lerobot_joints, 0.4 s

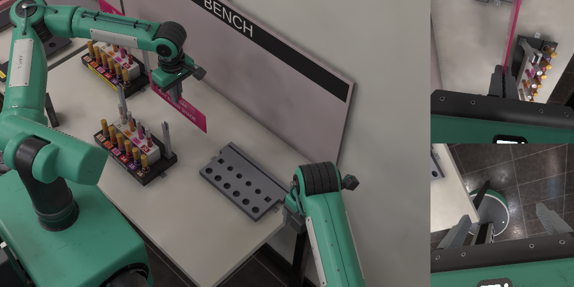R joints 110 63 -87 120 -71 103 -120, 460 -294 282, 0 0 -100, 0 -100 0, 110. L joints 112 55 -102 113 103 -90 -29, 522 269 218, 0 0 -100, -100 -7 0, 2. Torso joints 564. Camera -82 -697 1434, 38 50 -78, 78 -63 -3
{"right_j1.pos": 110.0, "right_j2.pos": 62.6, "right_j3.pos": -87.3, "right_j4.pos": 120.2, "right_j5.pos": -71.4, "right_j6.pos": 102.8, "right_j7.pos": -120.0, "right_grip.pos": 100, "left_j1.pos": 111.8, "left_j2.pos": 55.4, "left_j3.pos": -102.3, "left_j4.pos": 113.4, "left_j5.pos": 103.3, "left_j6.pos": -90.2, "left_j7.pos": -29.0, "left_grip.pos": 2, "t1.pos": 563.5}

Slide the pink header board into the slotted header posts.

{"right_j1.pos": 110.0, "right_j2.pos": 62.5, "right_j3.pos": -87.3, "right_j4.pos": 120.1, "right_j5.pos": -71.5, "right_j6.pos": 102.8, "right_j7.pos": -120.1, "right_grip.pos": 100, "left_j1.pos": 115.8, "left_j2.pos": 68.7, "left_j3.pos": -99.6, "left_j4.pos": 120.5, "left_j5.pos": 105.3, "left_j6.pos": -97.7, "left_j7.pos": -33.6, "left_grip.pos": 0, "t1.pos": 563.5}
